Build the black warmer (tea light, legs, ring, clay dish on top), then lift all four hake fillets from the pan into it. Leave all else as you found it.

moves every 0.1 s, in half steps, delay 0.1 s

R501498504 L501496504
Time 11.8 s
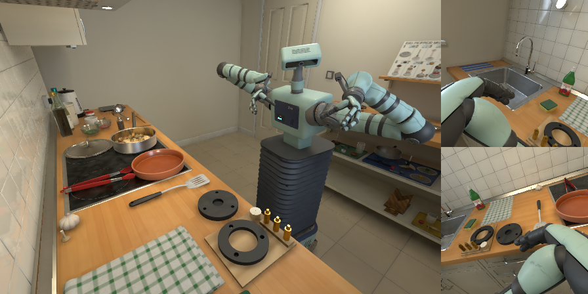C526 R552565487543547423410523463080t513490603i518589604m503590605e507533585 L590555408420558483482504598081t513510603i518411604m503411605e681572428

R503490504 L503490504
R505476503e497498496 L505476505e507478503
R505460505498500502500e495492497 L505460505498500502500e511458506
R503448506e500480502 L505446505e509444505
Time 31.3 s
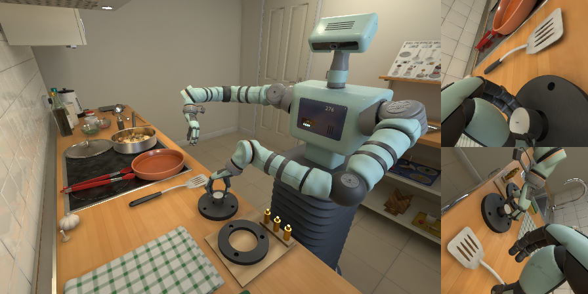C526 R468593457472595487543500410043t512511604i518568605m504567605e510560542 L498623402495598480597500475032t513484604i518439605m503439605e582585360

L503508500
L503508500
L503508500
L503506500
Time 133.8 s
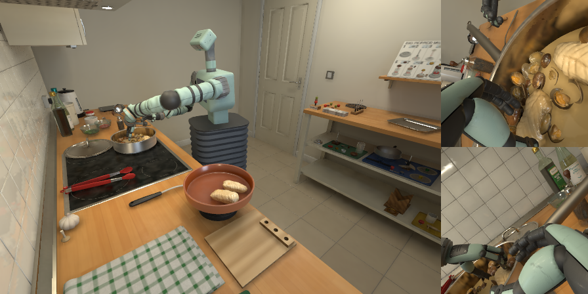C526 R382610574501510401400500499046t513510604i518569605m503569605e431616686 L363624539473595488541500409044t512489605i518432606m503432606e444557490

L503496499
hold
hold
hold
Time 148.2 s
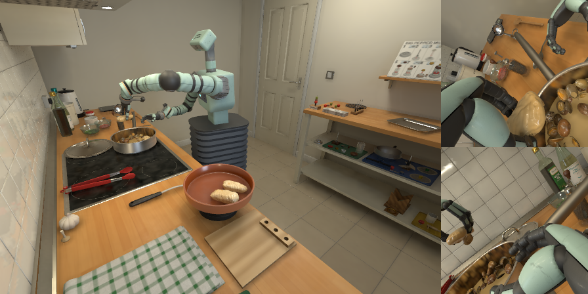C526 R382610574501510401400500499046t513510604i518569605m503569605e431616686 L364592540483598488557500418030t512487604i517444605m504444605e446535490

hold
hold
hold
hold
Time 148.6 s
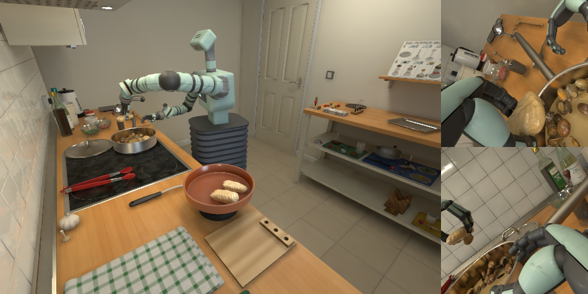C526 R382610574501510401400500499046t513510604i518569605m503569605e431616686 L364592540483598488557500418030t512487604i517444605m504444605e446535490

hold
hold
hold
hold
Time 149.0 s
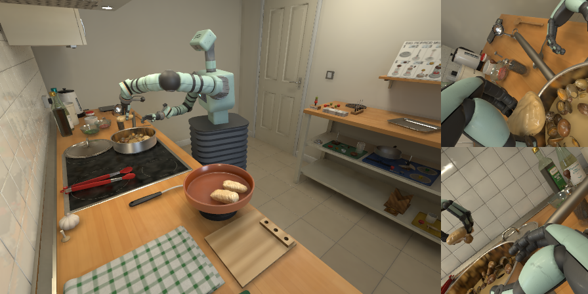C526 R382610574501510401400500499046t513510604i518569605m503569605e431616686 L364592540483598488557500418030t512487604i517444605m504444605e446535490

hold
hold
hold
hold
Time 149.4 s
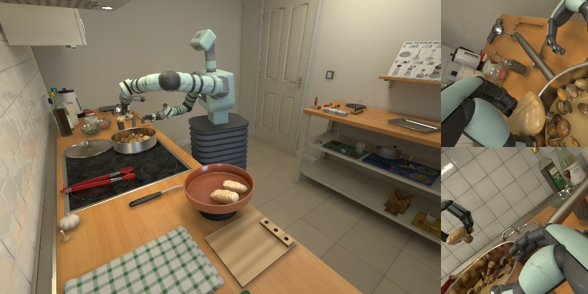C526 R382610574501510401400500499046t513510604i518569605m503569605e431616686 L364592540483598488557500418030t512487604i517444605m504444605e446535490

hold
hold
hold
hold
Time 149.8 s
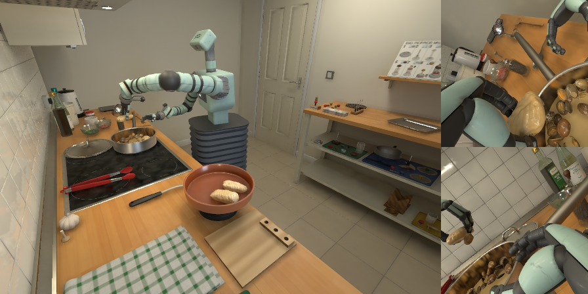C526 R382610574501510401400500499046t513510604i518569605m503569605e431616686 L364592540483598488557500418030t512487604i517444605m504444605e446535490

hold
hold
hold
hold
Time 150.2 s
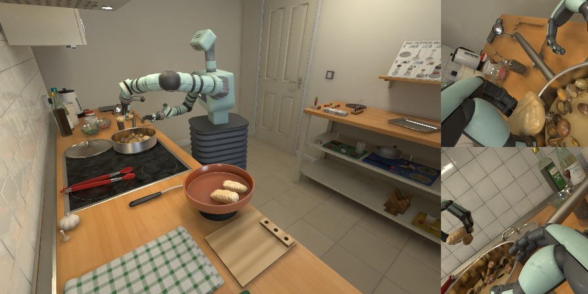C526 R382610574501510401400500499046t513510604i518569605m503569605e431616686 L364592540483598488557500418030t512487604i517444605m504444605e446535490

hold
hold
hold
hold
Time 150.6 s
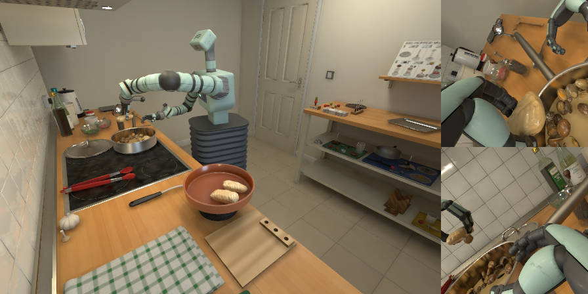C526 R382610574501510401400500499046t513510604i518569605m503569605e431616686 L364592540483598488557500418030t512487604i517444605m504444605e446535490

hold
hold
hold
hold
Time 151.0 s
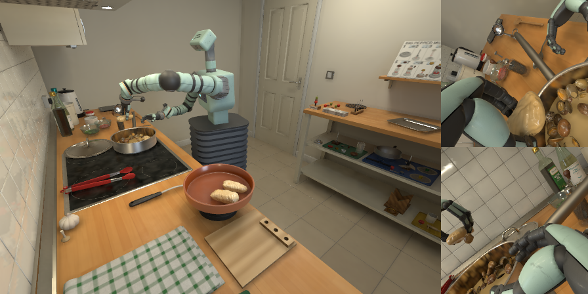C526 R382610574501510401400500499046t513510604i518569605m503569605e431616686 L364592540483598488557500418030t512487604i517444605m504444605e446535490

hold
hold
hold
hold
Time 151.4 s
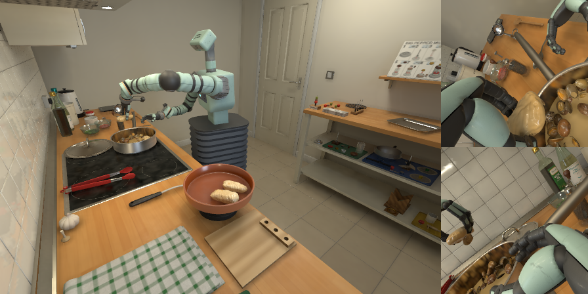C526 R382610574501510401400500499046t513510604i518569605m503569605e431616686 L364592540483598488557500418030t512487604i517444605m504444605e446535490

hold
hold
hold
hold
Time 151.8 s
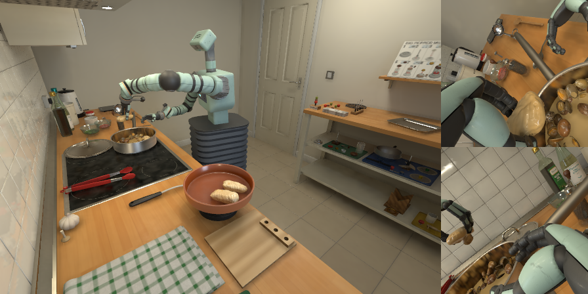C526 R382610574501510401400500499046t513510604i518569605m503569605e431616686 L364592540483598488557500418030t512487604i517444605m504444605e446535490

hold
hold
hold
hold
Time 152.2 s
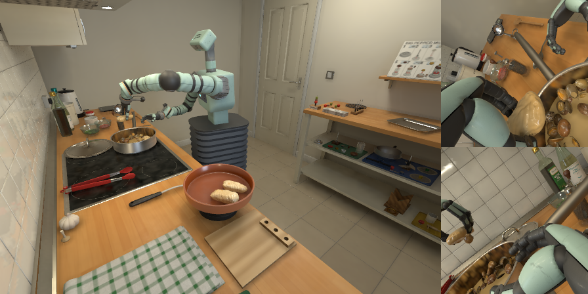C526 R382610574501510401400500499046t513510604i518569605m503569605e431616686 L364592540483598488557500418030t512487604i517444605m504444605e446535490

hold
hold
hold
hold
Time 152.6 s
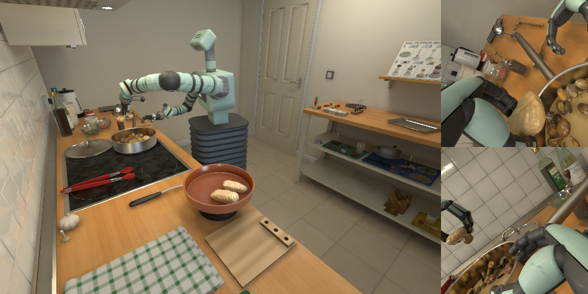C526 R382610574501510401400500499046t513510604i518569605m503569605e431616686 L364592540483598488557500418030t512487604i517444605m504444605e446535490

hold
hold
hold
hold
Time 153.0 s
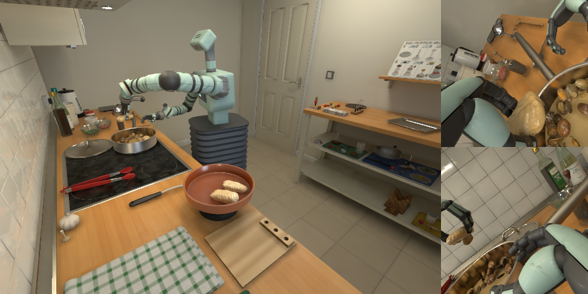C526 R382610574501510401400500499046t513510604i518569605m503569605e431616686 L364592540483598488557500418030t512487604i517444605m504444605e446535490

hold
hold
hold
R501496498
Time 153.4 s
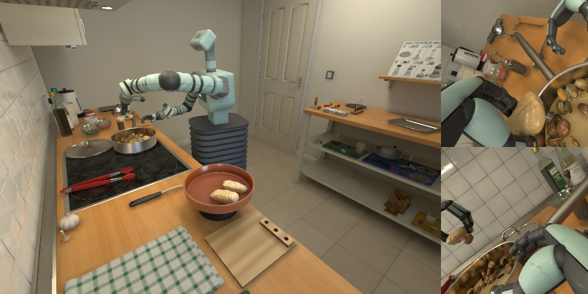C526 R382610574501510401400500499046t513510604i518569605m503569605e431616686 L364592540483598488557500418030t512487604i517444605m504444605e446535490

R499494488500508500500 L505500496499492502500
R497492479500516500500 L508506493499482502500
R497488467500522500500 L510512489502474501500
R494486459500528500500 L511514488502470501500
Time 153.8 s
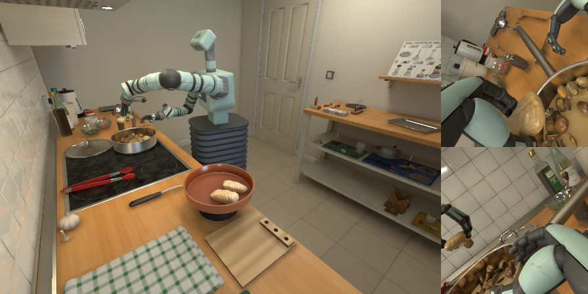C526 R381609571493510401400500507046t513510604i518569605m503569605e432619681 L365594539484598486564500423030t512487604i517444605m504444605e447533490

R491484455500530500500 L514516487500468500500
R491484455500530500500e533526405 L514514487500468500500e500466513
R490484457500530500500e533518405 L512514486500468500500
R493484461500530500500e532512406 L511514488500468500500
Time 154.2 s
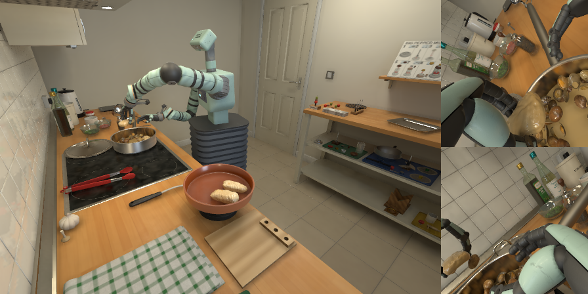C526 R378606561471510405404500529046t513510604i518569605m503569605e440627662 L367598535487598484581501441030t512487604i517444605m504444605e448527491

R495488466500524500500e527506420 L509512491500472500500t501493500i500503500
R493490470500518500500e517500435 L507508495500480500500t501494500
R488496462500510500500e499494445 L505502498500488500500
R481500454e480488452 Li500504499
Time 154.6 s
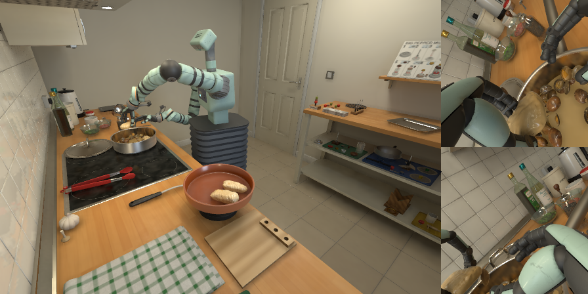C526 R375605553456510411410500544046t513510604i518569605m503569605e446629645 L369601533490598482590501457031t513487605i518443606m504444605e447524493

R477502452e464482461
R478502455e456480468
R483502467e467484476
R490500479e482490482
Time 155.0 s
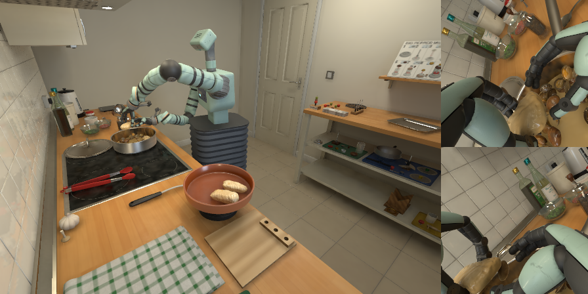C526 R370606543456510411410500544046t513510604i518569605m503569605e439625636 L369601533491598482591501457031t513487605i518443606m504444605e447524493

Re491496491
hold
hold
hold
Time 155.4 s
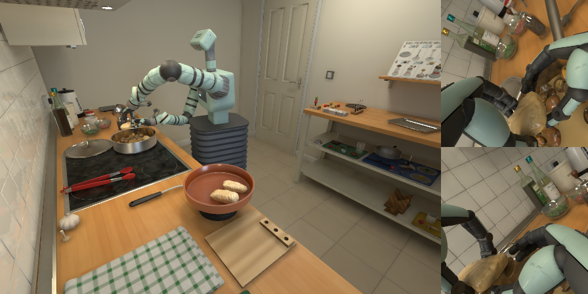C526 R369606541456510411410500544046t513510604i518569605m503569605e437624634 L369601533491598482590501457031t513487605i518443606m504444605e447524493

hold
L502498501
hold
Rt500505500i500496500m500496500
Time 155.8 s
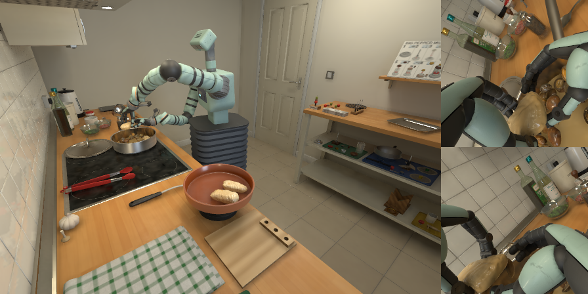C526 R369606541456510411410500544046t513510604i518569605m503569605e437624634 L369601533491598482590501457031t513487605i518443606m504444605e447524493

Rt500506500i500495500m500495500
Ri500495500m500495500
Rt500504500i500495500m500495500
Rt500504500i500495500m500495500
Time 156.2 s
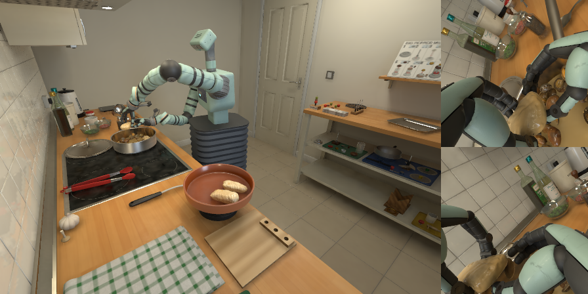C526 R369606541456510411410500544037t513515604i518564605m503564605e437624634 L369601533491598482590501457031t513487605i518443606m504444605e447524493

Rt500504500i500495500m500495500
Rt500504500i500495500m500495500
Rt500504500i500495500m500495500
Rt500504500i500495500m500495500
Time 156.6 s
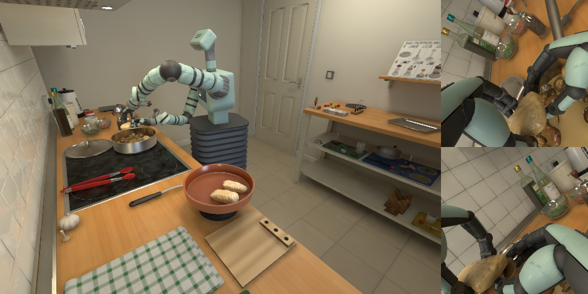C526 R369606541456510411410500544025t513520604i518557605m503557605e437624634 L369601533491598482590501457031t513487605i518443606m504444605e447524493

Rt500504500i500495500m500495500
Rt499504500i500495500m500495500
Rt499504500i500495500m500495500
Rt500505500i500495500m500495500
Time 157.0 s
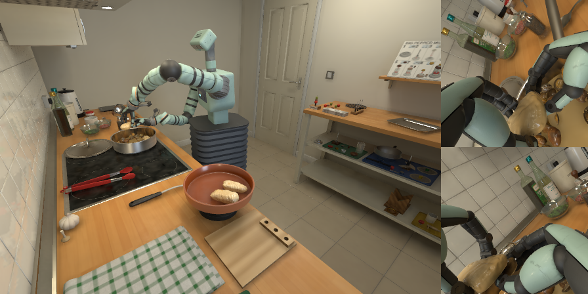C526 R369606541456510411410500544014t513524605i518551605m503551605e437624634 L369601533491598482590501457031t513487605i518443606m504444605e447524493

Rt500505500i500495500m500495500
Rt500505500i500495500m500495500
Rt500505500i500494500m500495500
Rt500505500i500495500m500495500
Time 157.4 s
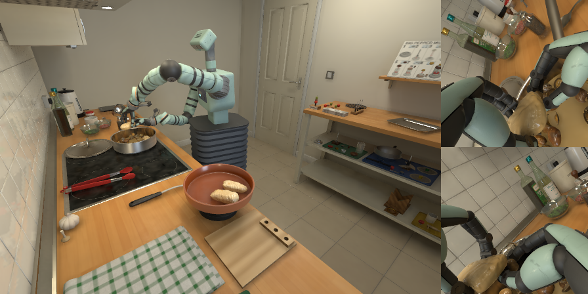C526 R369606541456510411410500544004t513529605i518546606m503546605e437624634 L369601533491598482590501457031t513487605i518443606m504444605e447524493

Rt500501500i500495499
Rt500506498i499495498m500498499
Rt501509497i499493497m500497498
R502500501503500499500i499494498 L503492504
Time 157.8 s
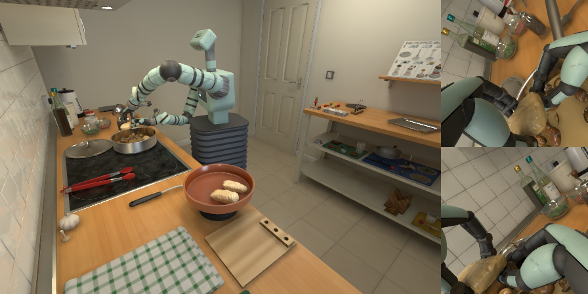C526 R369606541456510411410500544001t513530605i518543606m503543606e437624634 L369601533491598482590501457031t513487605i518443605m504444605e447524493

R501506503509500496500 L503476504
R499512502515500492500e481494502 L501460503
R498518504523500489500e472490502 L502456501
R498522504527500487500e482490495 L502462501
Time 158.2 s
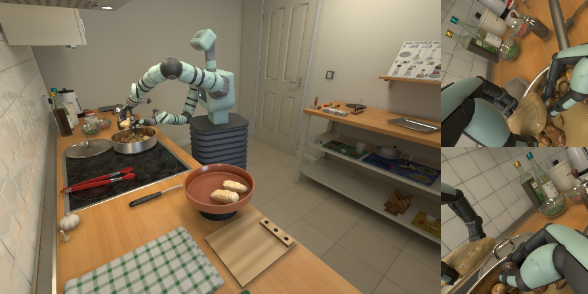C526 R369609541457520412410500544000t513530605i518542605m503543605e436624634 L369596533490598482590501457031t513487605i518443606m504444605e448522493

R500524504528500485500e493492487 L503478504
R499524502530500486500e492492485
R499524502530500486500e482490486
R499522502527500487500e477488488 L502498501
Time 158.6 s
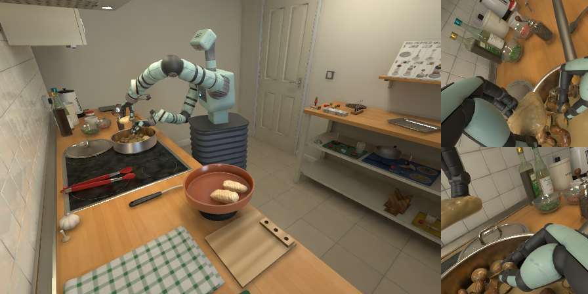C526 R368616541460543419410500544000t513530605i518542605m503543605e433622632 L369592533491598482590501457031t513487605i518443606m504444605e450519493

R498516504522500489500e481488488
R498512504515500492500e484490492
R501504503509500496500e488492496
hold
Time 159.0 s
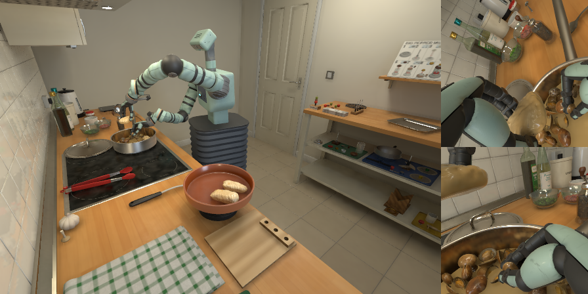C526 R368620542463557426410500544000t513530605i518542605m503543605e429620630 L369592533491598482590501457031t513487605i518443606m504444605e450519493

R502496501
hold
hold
hold
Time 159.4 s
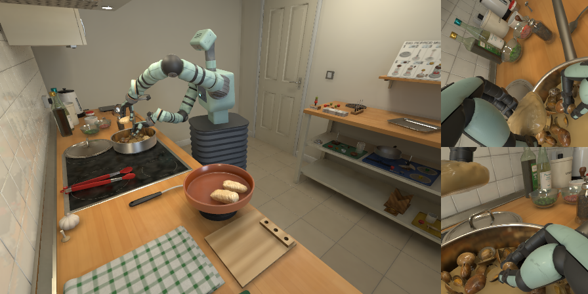C526 R368620542464558427410500544000t513530605i518542605m503543605e429619630 L369592533491598482590501457031t513487605i518443606m504444605e450519493

L501496503
hold
hold
Ri499496499 L514494480498494499500
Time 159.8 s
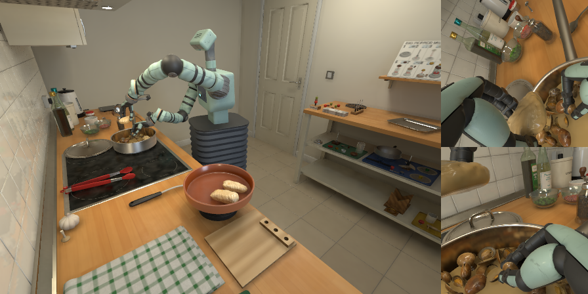C526 R368620542464558427410500544000t513530605i518542605m503543605e429619630 L369592533491598482590501457031t513487605i518443606m504444605e450519493

Rt500504499i500498499m500499499 L530492455498488499500
Rt500499500i500501500m500501500 L542490431500482500500
L551490418500476500500
Rt501499500i500503501m500502500 L553492413500474500500
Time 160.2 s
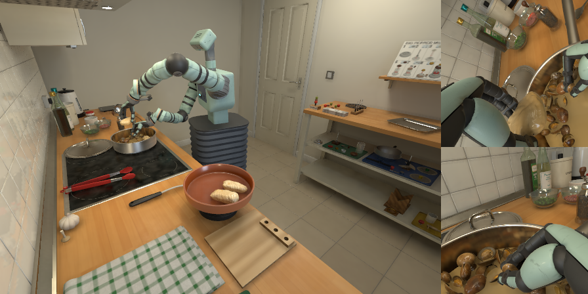C526 R368620542464558427410500544002t512528605i518540605m503544605e429619630 L375591521493598480594501467031t513487605i518443606m504444605e456518488

Rt501499500i500505501m500503500 L554490411500474500500e563492465
Rt501497500i500507501m500504500 L556490412499476497500
Rt500493499i500513501m500510500 L555490414498476499500t500492499i500504499
Rt500488499i500518501m500514500 L557492415498474499500
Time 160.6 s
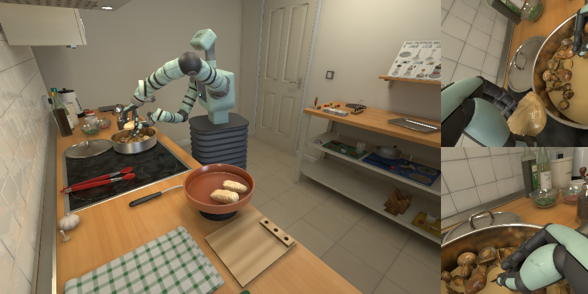C526 R368620541464558427410500544007t513525605i517543606m503547605e429619630 L387590501497598480599500486031t513487605i518443606m504444605e471517479

R502496505t500485499i500520499m500514500 L557492415500474500500i500505499
R507488517493494501500t500487500i500517499m500515500 L559490415500474500500
R512478533485488503500t500493500 L561492416499474497500
R519468550479484505500t500498500 L561492419499474497500e564506490
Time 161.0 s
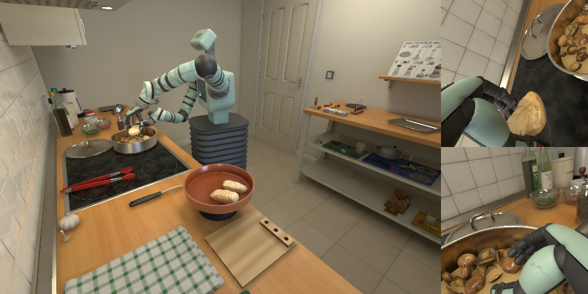C526 R369619544466555424409501541042t513510605i517566606m503565605e429620632 L400589481500598480600501506030t513487605i518444605m504444605e488519473

R522462558477480506500 L561490419498474499500
R525466562475476505500 L563492420498474499500
R525472560475476505500e492498604 L566494419498474499500
R524482559474476507500e496490606 L568494420498474499500
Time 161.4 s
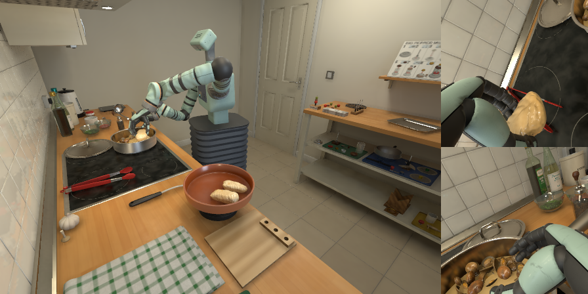C526 R374611555477539411404503526046t513510605i518568606m503569605e429623650 L414588463505598480597500525030t513487605i518444605m504444605e503522471

R524490559474476507500e505486604 L569494421498474499500
R524496559474476507500e514484599 L570494424498474499500
R523502557475478505500e520482589 L571494426500474500500
R520504548478482504500 L573494427500474500500
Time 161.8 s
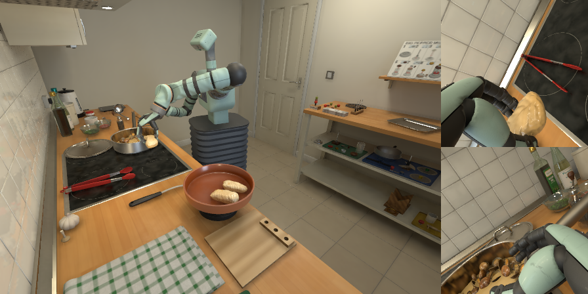C526 R380609568492520402400502508046t513510605i518569606m503569605e430621673 L429588445509598482590500543030t513487605i518444605m504444605e517527471

R517502538483484503500 L577496429498474499500
R510500521490490502500 L580498431498474499500
R503498508 L581498434498474499500
L580498435498474499500
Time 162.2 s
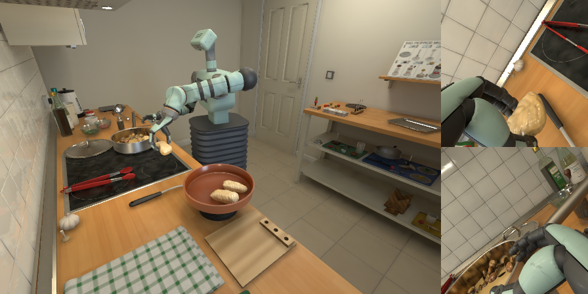C526 R383610574501510401400500499046t513510605i517569606m503569605e434618684 L446588429512598484580500560030t513487605i518444605m504444605e528532473

L582498436498474499500
L584498437499474497500
L584498437499474497500
L583500439500474500500
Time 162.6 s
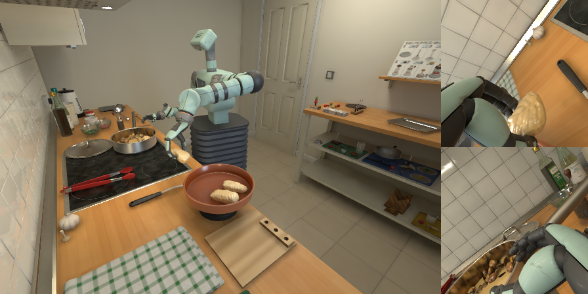C526 R383610574501510401400500499046t513510605i517569606m503569605e434618684 L464588415516598487566499575030t513487605i518444605m504444605e535534476

R501498503 L579506442500476500500
L567522451498480499500e505504503
L550540463498484499500
L529554479498490499500
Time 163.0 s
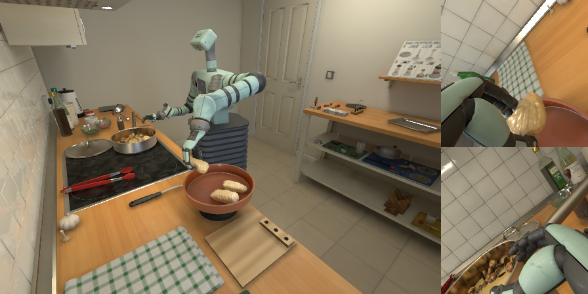C526 R383610574501510401400500499046t513510605i517569606m503569605e434618684 L480593402518598490553499585030t513487605i518444605m504444605e538535477

L510560494e476484490
L501554503e471484487
L500546504e472490488
L500536504e478494491
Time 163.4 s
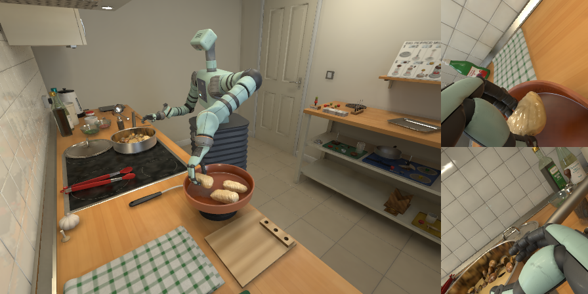C526 R383610574501510401400500499046t513510605i517569606m503569605e434618684 L483606400519598490550499586030t512487605i518444605m504444605e533533475

L501526503
L503512504i500503499
Lt500494499
hold
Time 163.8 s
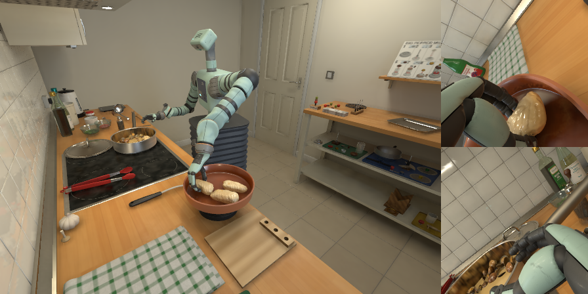C526 R383610574501510401400500499046t513510605i517569606m503569605e434618684 L483611400518598490551500586030t512487605i518444605m504444605e529532473

hold
L501496503
hold
Lt500495500i499500500m500499500
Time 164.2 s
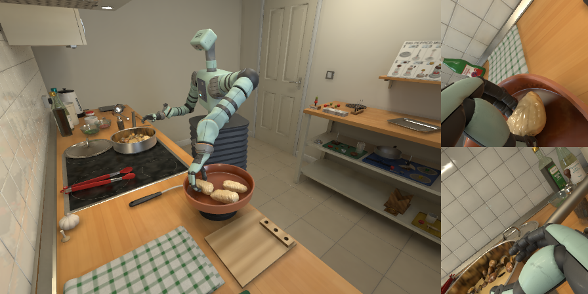C526 R383610574501510401400500499046t513510605i517569606m503569605e434618684 L483611400518598490551500586031t512487604i518444605m504444605e529532473

Lt500499500i500494500m500493500
Lt500501500i500490500m500490500
Lt500501500i500492500m500491500
Li500495500
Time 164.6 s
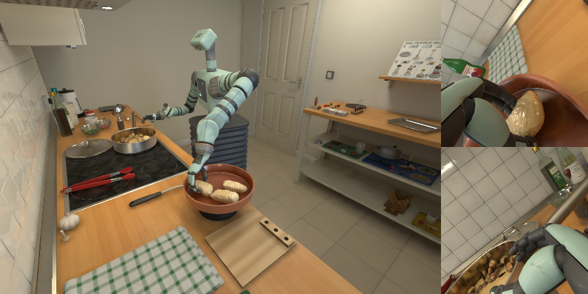C526 R383610574501510401400500499046t513510605i517569606m503569605e434618684 L483611400518598490551500586040t512488605i518435606m504436605e529532473

Lm500498500
Li500500499
L501492503i500501500
L501470503
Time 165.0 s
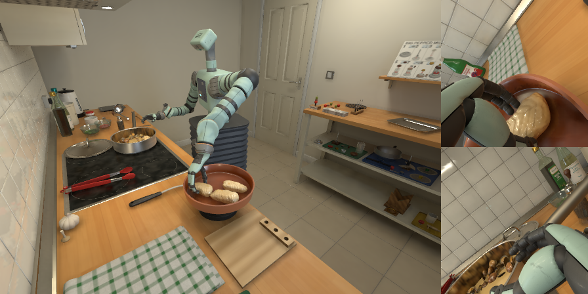C526 R383610574501510401400500499046t513510605i517569606m503569605e434618684 L483611400518598490551500586044t512489605i518433605m504432605e529532473

L500444504
L492420512
L478410520501502503500
L455432540503506504500
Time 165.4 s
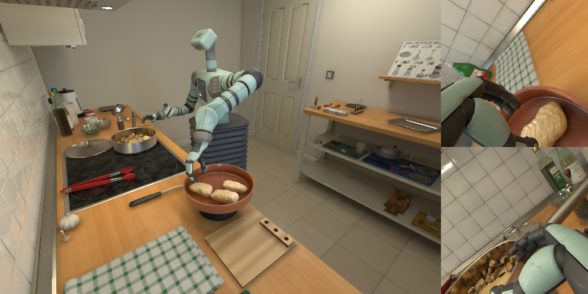C526 R383610574501510401400500499046t513510605i517569606m503569605e434618684 L481598402518598490551500586043t512488605i518433606m504432605e534532475

L432464558504508502500
L420482565503508504500
L416490567504508505500
L417494570504508505500
